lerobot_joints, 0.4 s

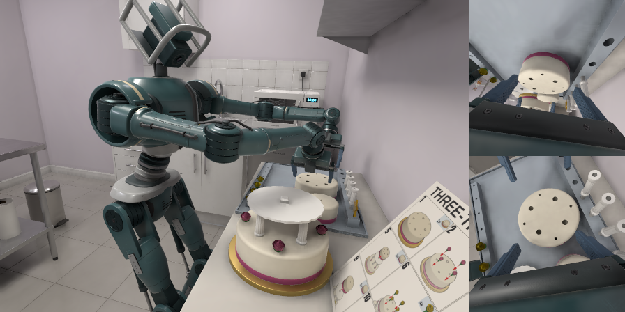R joints 83 1 -86 58 -80 60 -35, 546 145 104, 4 56 -83, 100 -5 1, 110. L joints 77 45 -71 53 112 -91 91, 568 305 111, -5 -58 -82, 100 -9 1, 109. Torso joints 426. Base. Camera 602 -751 438, -35 89 -30, 92 38 4
{"right_j1.pos": 82.6, "right_j2.pos": 0.7, "right_j3.pos": -86.3, "right_j4.pos": 57.8, "right_j5.pos": -79.5, "right_j6.pos": 59.7, "right_j7.pos": -35.2, "right_grip.pos": 100, "left_j1.pos": 76.9, "left_j2.pos": 45.3, "left_j3.pos": -71.3, "left_j4.pos": 53.0, "left_j5.pos": 112.4, "left_j6.pos": -90.7, "left_j7.pos": 91.3, "left_grip.pos": 99, "t1.pos": 426.4, "forward.pos": 0.0, "left.pos": 0.0, "turn_left.pos": 0.0}

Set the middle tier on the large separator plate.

{"right_j1.pos": 81.9, "right_j2.pos": 0.3, "right_j3.pos": -86.3, "right_j4.pos": 56.9, "right_j5.pos": -79.7, "right_j6.pos": 58.8, "right_j7.pos": -35.9, "right_grip.pos": 100, "left_j1.pos": 76.5, "left_j2.pos": 45.2, "left_j3.pos": -71.2, "left_j4.pos": 52.8, "left_j5.pos": 112.3, "left_j6.pos": -90.3, "left_j7.pos": 91.0, "left_grip.pos": 99, "t1.pos": 426.4, "forward.pos": 0.0, "left.pos": 0.0, "turn_left.pos": 0.0}
